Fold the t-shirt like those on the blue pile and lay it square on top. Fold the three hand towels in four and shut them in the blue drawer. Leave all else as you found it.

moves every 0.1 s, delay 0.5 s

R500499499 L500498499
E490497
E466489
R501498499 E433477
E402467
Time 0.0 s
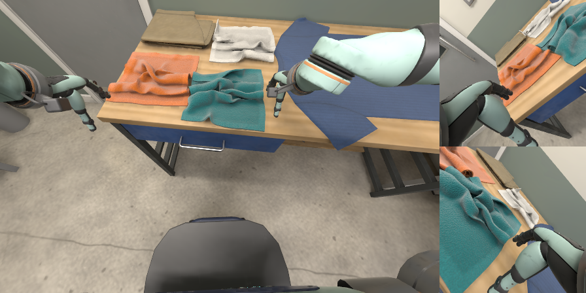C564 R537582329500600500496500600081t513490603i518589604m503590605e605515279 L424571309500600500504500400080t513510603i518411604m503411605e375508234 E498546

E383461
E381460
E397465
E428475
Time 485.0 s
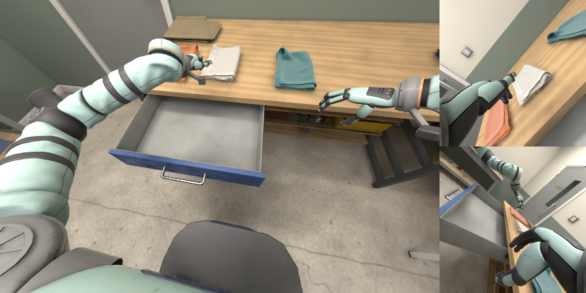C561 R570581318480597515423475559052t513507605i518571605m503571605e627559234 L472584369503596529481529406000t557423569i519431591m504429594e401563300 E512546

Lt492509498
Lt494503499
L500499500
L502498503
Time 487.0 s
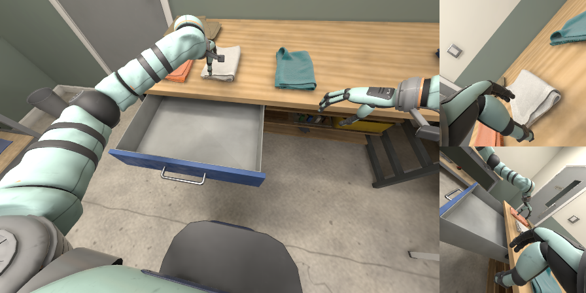C561 R570581318480597515423476559052t513507605i518571605m503571605e627558234 L485585388503597523481523405067t513499606i518421606m503418605e421561309 E512546

L502513506499499500500t500499500i500502500
L501513505499499500500t501486498i500510499m500507499
L500512503499500500500t500502500i500501500m500501500
L499510501t500492500i500507500m500504500
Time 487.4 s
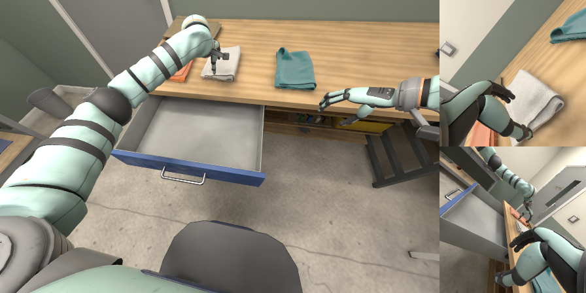C561 R570581318480597515423475559052t513507605i518571605m503571605e627558234 L489588394503598520481520404062t513497606i518422606m504421605e428560311 E512546

L499507501t499509499i500494499m500497500
L499503500t500506499i500495500m500498500
hold
hold
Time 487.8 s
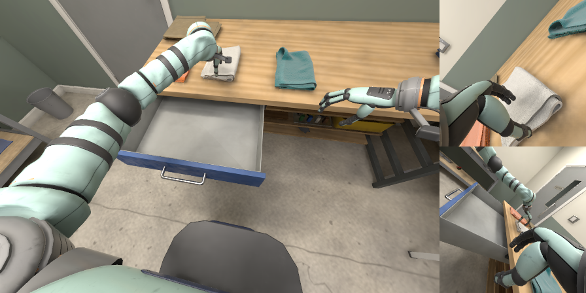C561 R570581318480597515423475559052t513507605i518571605m503571605e627558234 L490594397503598518481518403048t513489605i518430606m504427605e434561311 E512546

hold
hold
hold
hold
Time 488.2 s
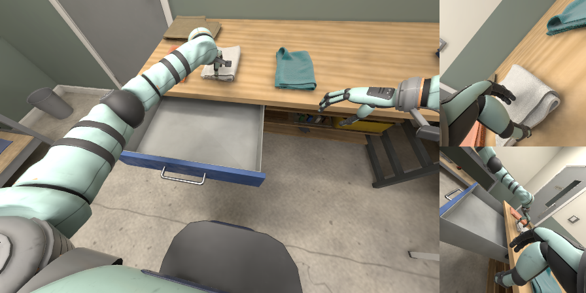C561 R570581318480597515423475559052t513507605i518571605m503571605e627558234 L490598398503598517481518403056t513494605i518426605m504425605e435562311 E512546

L500498498499500500500
hold
L499498498
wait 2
L498505498501500499500
L498510498
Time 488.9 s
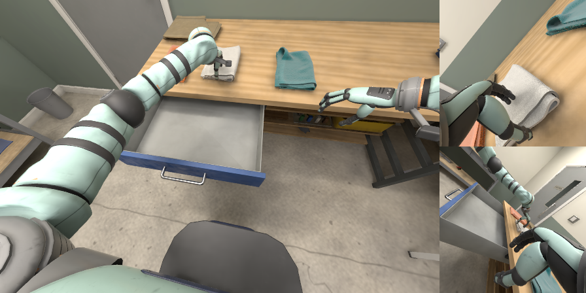C561 R570581318480597515423475559052t513507605i518571605m503571605e627558234 L490598398503599516481517403058t513496605i518425606m504425605e436562311 E512546

L498507498500501499500
hold
L499499499500500500500
hold
L499498498
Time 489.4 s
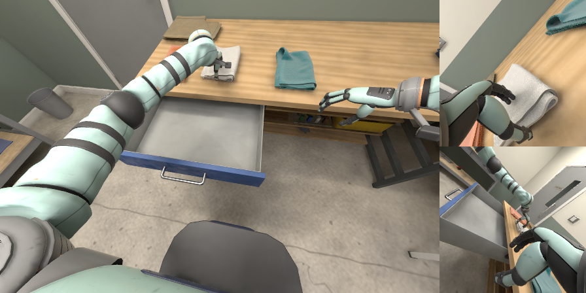C561 R570581318480597515423475559052t513507605i518571605m503571605e627558234 L490600398503598517481517403058t513496605i518425606m504425605e435563311 E512546

hold
hold
L499500499
L499501499
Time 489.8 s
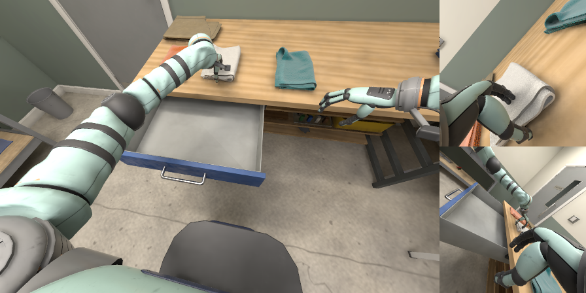C561 R570581318480597515423475559052t513507605i518571605m503571605e627558234 L490601398504598517481517403058t513496605i518425606m504425605e435564311 E512546

L499502498
L499502498
hold
hold
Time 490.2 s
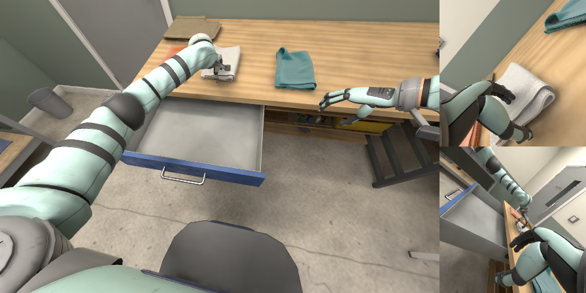C561 R570581318480597515423475559052t513507605i518571605m503571605e627558234 L490601398504598517481517403058t513496605i518425606m504425605e435564310 E512546

Li500501499
hold
hold
L499499499m500501500
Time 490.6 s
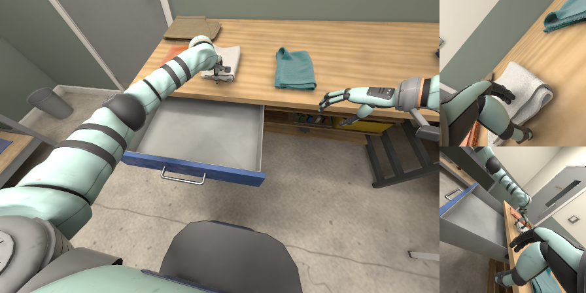C561 R570581318480597515423475559052t513507605i518571605m503571605e627558234 L490602398504598517481517403059t513496605i518424606m504425605e435565310 E512546

hold
hold
L499500499i500501501
hold
L499500498
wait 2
L499500499
Lm500500501
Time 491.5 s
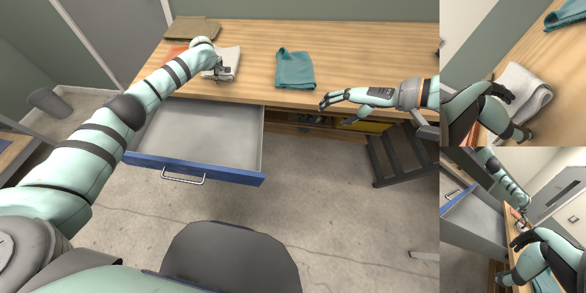C561 R570581318480597515423475559052t513507605i518571605m503571605e627558234 L490603398504598517481517403058t513496604i518425605m504425605e435565310 E512546

L499501499
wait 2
L499500496498500501500
L498500494496500501500
L498500493496500501500m500501500
L498499492496500501500i500502500
L497500490m500503499
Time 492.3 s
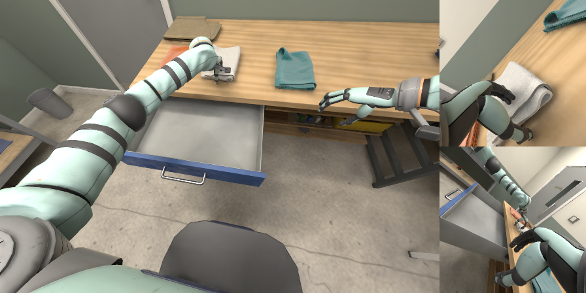C561 R570581318480597515423475559052t513507605i518571605m503571605e627559234 L490603398504598517481518403058t513496604i518425606m503425606e436565311 E512546

L496501487498500500500i500503499
L496500486e490501498
L496500486i500503500m500503500
L496501485i500503500
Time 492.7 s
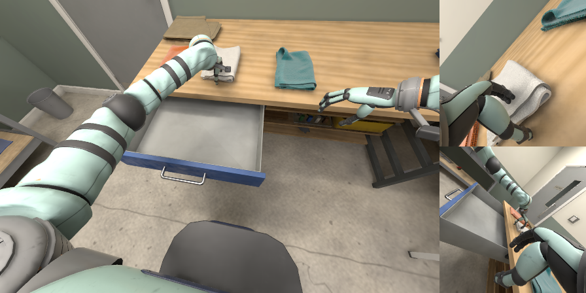C561 R570581318480597515423475559052t513507605i518571605m503571605e626558234 L490603396502599513481513403060t513496604i518423605m503423606e435565310 E512546

L496500485
L497500486m500503501
L496501486i500503501
L496500486
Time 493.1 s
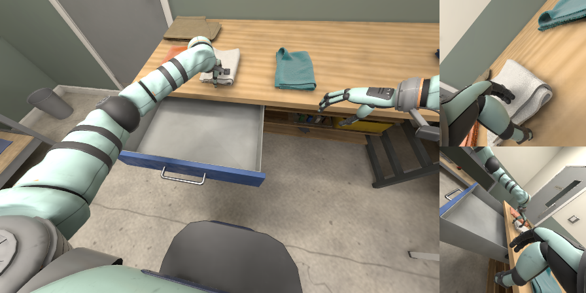C561 R570581318480597515423475559052t513507605i518571605m503571605e627559234 L489603391502599511481512403059t513496604i518425605m503424605e431566310 E512546

L497500486
L497501486
L497501486
L496501486m500503500
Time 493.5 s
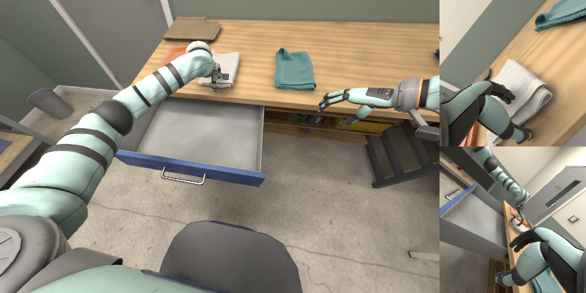C561 R570581318480597515423475559052t513507605i518571605m503571605e626559234 L487603386502599511481512403059t513496604i518425605m503425605e426567309 E512546

L496501487500500500500
L497503489504500500500
L498504491509500499500
L498505491511500497500
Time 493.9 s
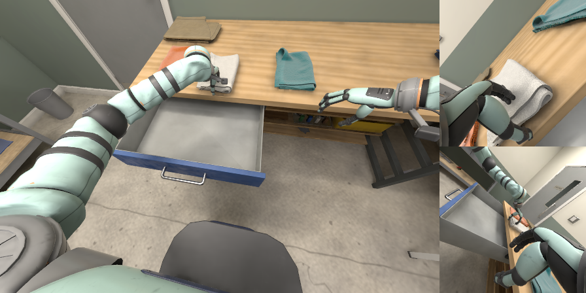C561 R570581318480597515423475559052t513507605i518571605m503571605e627559234 L486603380502599511481512403058t513496604i518425605m503425605e421569307 E512546

L498505492511500497500
L498505493511500498500
L498505494512500498500e492511492
L498506494512500497500
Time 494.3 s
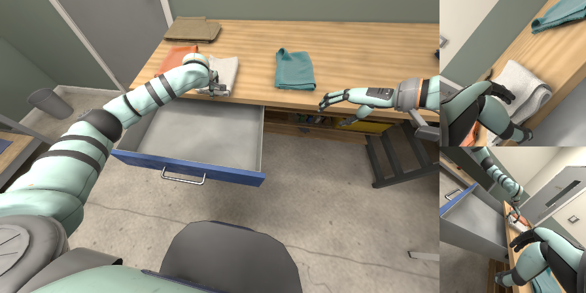C561 R570581318480597515423475559052t513507605i518571605m503571605e626559234 L485603376503599517481517403058t513496604i518425605m503425605e417571305 E512546

L498506494511500497500
L499503496507500498500
Lm499504499
hold
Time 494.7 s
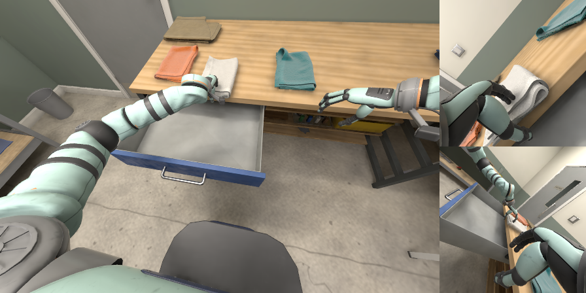C561 R570581318480597515423475559052t513507605i518571605m503571605e627559234 L485605373506594534482535408058t513496604i518425605m503425605e412576301 E512546

hold
L499500498t500499500i500501500m500501500
L499500497t500490500i500506500m501504500
L499499497t500498500i500502500m501503501
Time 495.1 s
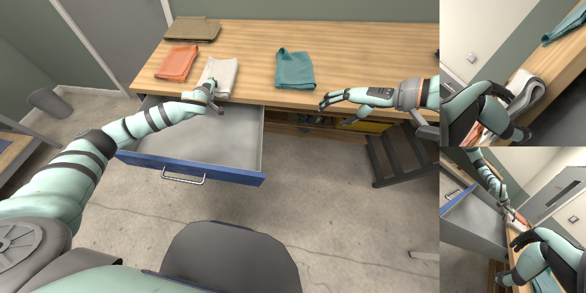C561 R570581318480597515423475559052t513507605i518571605m503571605e627559234 L485606372509588547483548414059t513496604i518425605m503424605e410581298 E512546

L499499497t500495500i500505500m500505500
L499499497t500497500i500505500m500505500
Lt500496500i500508500m500508500
L499498497t500496500i500505500m500505500
Lt500496500i500507500m500507500
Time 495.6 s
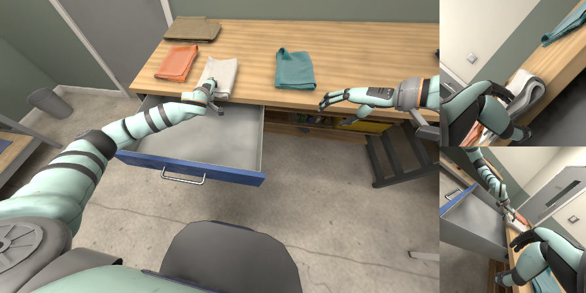C561 R570581318480597515423475559052t513507605i518571605m503571605e627559234 L485606372509588547483548414054t513492605i517425605m503425605e409581297 E512546

L499499497i500505500m500505500
L499498497t500497500i500508500m500508500
Lt500497500i500511500m500511500
L499498497t500496500i500512500m500507500
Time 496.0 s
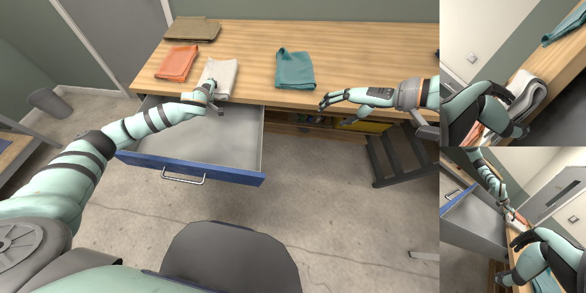C561 R570581318480597515423475559052t513507605i518571605m503571605e627559234 L485606371509588547483548414048t513489605i518428605m503428605e409581297 E512546

Li500505500m500506500
L500499497t500494500i500504500m500506500
L500499497i500501499m500506499
L499499497t500493500m500509499
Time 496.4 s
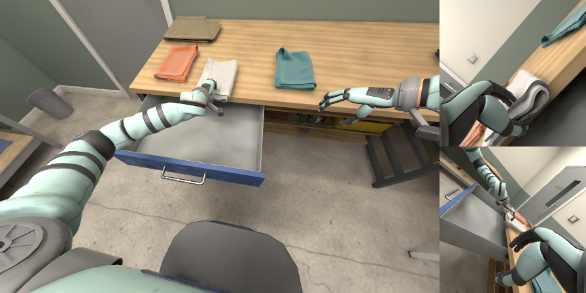C561 R570581318480597515423475559052t513507605i518571605m503571605e627559234 L484605370509588547483548414040t513486605i518433605m503432606e408581297 E512546

L499499497m500502499
L499498498t499495500
L499498498t499495499i500499500
L499498497t499495499
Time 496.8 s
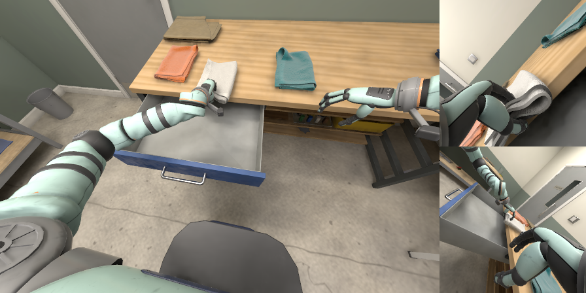C561 R570581318480597515423475559052t513507605i518571605m503571605e627559234 L484604370509588547483548414032t513482605i518437606m503437606e408581297 E512546

L499498497t500495499
L499498497t500496500
hold
Lt500497500
